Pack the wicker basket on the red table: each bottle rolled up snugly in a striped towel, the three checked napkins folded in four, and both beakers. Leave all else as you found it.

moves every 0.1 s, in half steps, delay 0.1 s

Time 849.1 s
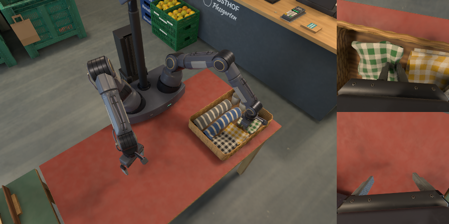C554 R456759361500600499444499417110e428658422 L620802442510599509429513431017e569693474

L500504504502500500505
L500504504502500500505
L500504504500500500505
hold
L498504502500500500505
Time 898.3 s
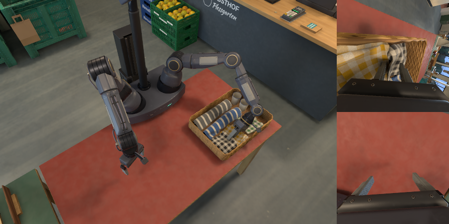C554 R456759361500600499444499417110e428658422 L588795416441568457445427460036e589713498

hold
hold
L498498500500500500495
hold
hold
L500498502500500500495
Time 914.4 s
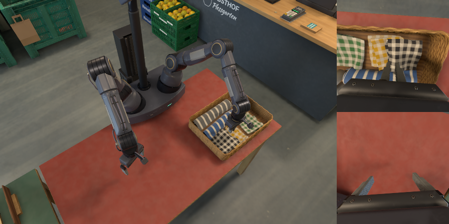C554 R456759361500600500444499417110e428658422 L592783425500600500419500442013e567681486

L535500532
L526500523
L513498512
hold
hold
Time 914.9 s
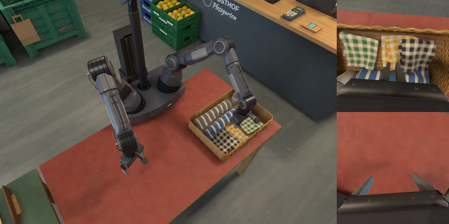C554 R456759361500600499444499417110e428658422 L600784431500600500419500442013e569681489

hold
hold
L505498509500506500527
L512498515500512500500
L522496523500520500500
L531496530500528500500
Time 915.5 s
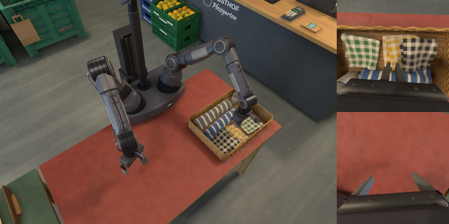C554 R456759361500600499444499417110e428658422 L601783433500600500415500447014e570682491

L534494534500532500500
L536494538500534500500
L538496538500536500500
L538496538500534500500
L536494536500534500500
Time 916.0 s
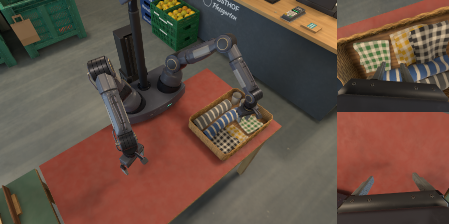C554 R456759361500600499444499417110e428658422 L611783442500600500404500473040e573683497

L538494538500536500500
L538494538500536500500
L536496536500534500500
L534500536500532500500
L532506534500532500500
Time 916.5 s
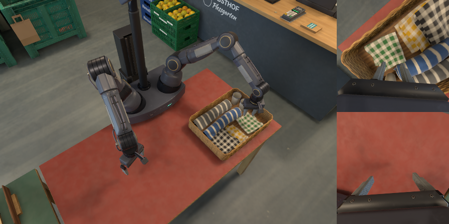C554 R456759361500600499444499417110e428658422 L622782453500600500400500510040e578686505

L530512534500532500500
L527516529498530500500
L525520529500530500500
L525520529500530498500
L523518527500530498500
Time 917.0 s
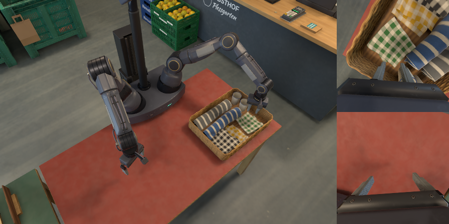C554 R456759361500600499444499417110e428658422 L631786461499600500408499539040e582691510

L521516527500526500500
L518512522500520500500
L511508513500512500500
L503504506500506500500
hold
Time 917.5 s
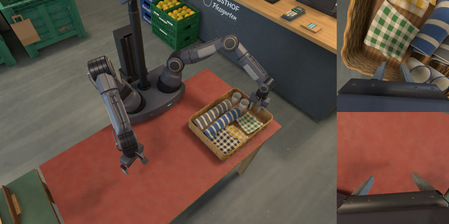C554 R456759361500600499444499417110e428658422 L635790466499600500417499556040e584694512

hold
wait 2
L498496500
L496496500
hold
L498498500
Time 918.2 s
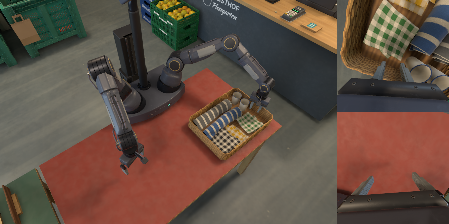C554 R456759361500600499444499417110e428658422 L635790466499600500417499556040e584694512

hold
hold
L498504502
L498510500
L498516500
L498520500498500498500
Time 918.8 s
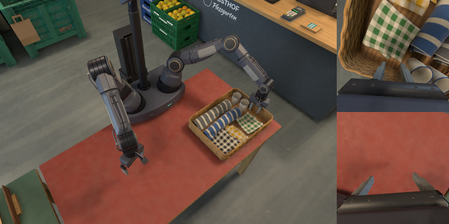C554 R456759361500600499444499417110e428658422 L635792466499600500417499556040e585695512

L498524502
L498526500e510520501
L498524500
L498522500
L498520502
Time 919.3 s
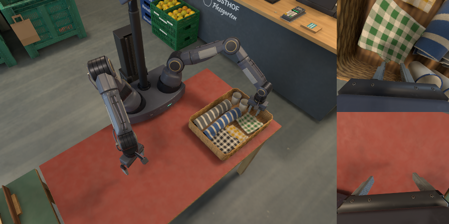C554 R456759361500600499444499417110e428658422 L635799466500600500417500556040e586699512

L498516502
L500510500
L498506500
hold
hold
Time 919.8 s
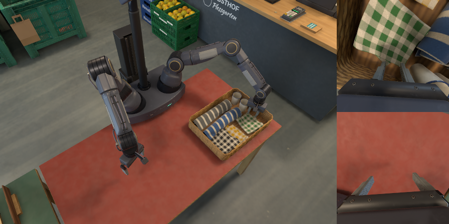C554 R456759361500600499444499417110e428658422 L635802466500600500417500556040e587701511

hold
hold
L500500500
L500502500
L498504502
L498502502
L498504502
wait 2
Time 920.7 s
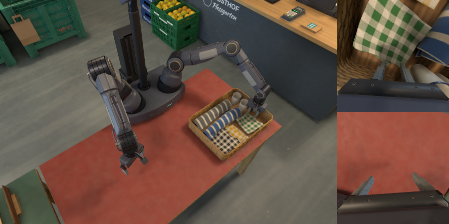C554 R456759361500600499444499417110e428658422 L635803465500600500417500556040e587701511

L498502502500500500490
L498502502500500500490
L498502502500500500490
hold
L498504500500500498490
L498502500500500498490
L498502502500500500490
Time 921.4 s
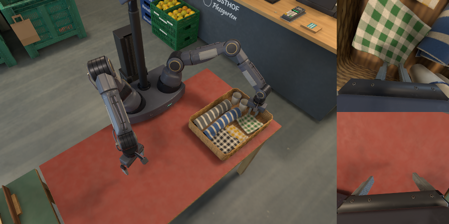C554 R456759361500600499444499417110e428658422 L635803465500600500417500556031e587701511

L500502502500500500496
hold
hold
hold
hold
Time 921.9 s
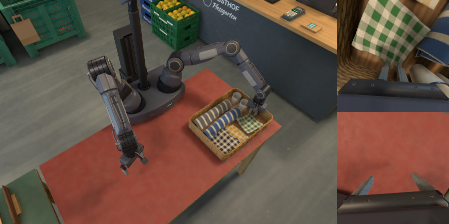C554 R456759361500600499444499417110e428658421 L635803465500600500417500556017e587701511

L498504502500500500497
L498502502
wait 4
L498502502500500500503
L498498502
L500496502
L500490502
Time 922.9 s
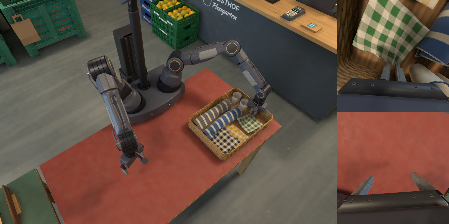C554 R456759361500600499444499417110e428658422 L635803466500600500417500556017e587701511

L498480502500500498497
L498472500
L498470500500500500500
L498470502
L498468502
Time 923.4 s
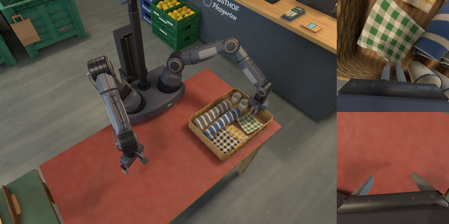C554 R456759361500600499444499417110e428658422 L635796466500600500417500556014e586697512

L496464500500496500500
L494458497500494500500
L492456497500492500503
L492452497500490500500
L492452495500488500500
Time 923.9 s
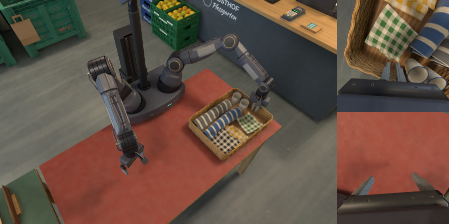C554 R456759361500600499444499417110e428658422 L634785465500600500414500551015e582691513

L492454495500488500500
L492464497500492500500
L494474497500494500500
L496484500
hold
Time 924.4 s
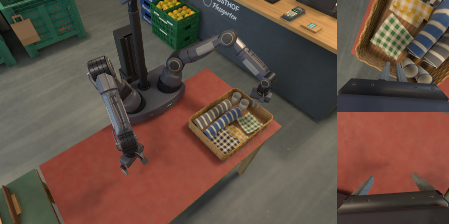C554 R456759361500600499444499417110e428658422 L633776464501600500410501544017e580686513

hold
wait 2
L494490501498496502540
L486480502498492502540
L475468503496488502540
L468456502492482503540
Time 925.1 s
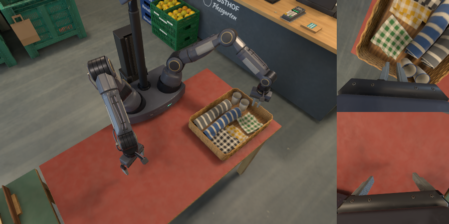C554 R456759361500600499444499417110e428658422 L631774464500600499409500540034e577683515

L457448505490476503540
L447444510490474503540
L440446513488476503540
L436450517488476503533
L433456521488476503500
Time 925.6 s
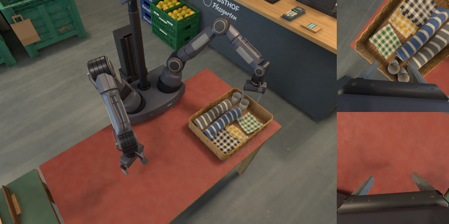C554 R456759361500600499444499417110e428658422 L619761466499599489402501521091e568672522

L431460522486478502500
L429460526486478502500
L431462526486478500500
L431462524486478500500
L431462524486478502500
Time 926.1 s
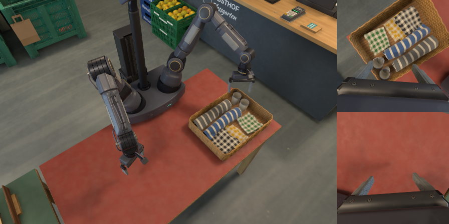C554 R456759361500600499444499417110e428658421 L599749472503597475400502497110e542657534

L439464523488480503500
L450472518492484501500
L464480512494490501500
L477488509496494502500
L489494507
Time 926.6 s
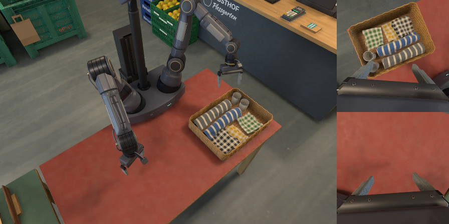C554 R456759361500600499444499417110e429658421 L585742477506594467402500482110e524652538

hold
hold
hold
hold
hold
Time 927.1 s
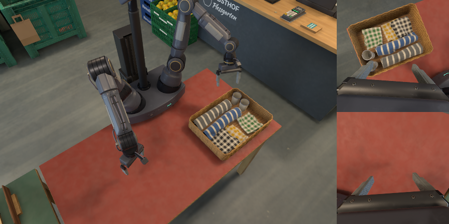C554 R456759361500600499444499417110e429658421 L585742477506594467402499481110e524652538

hold
hold
hold
hold
hold
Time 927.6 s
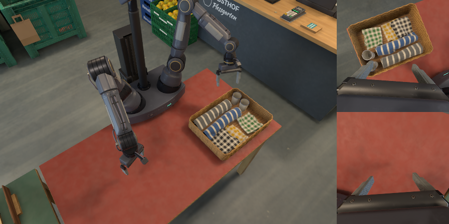C554 R456759361500600499444499417110e429658421 L585742477506594467402499481110e524652538

done
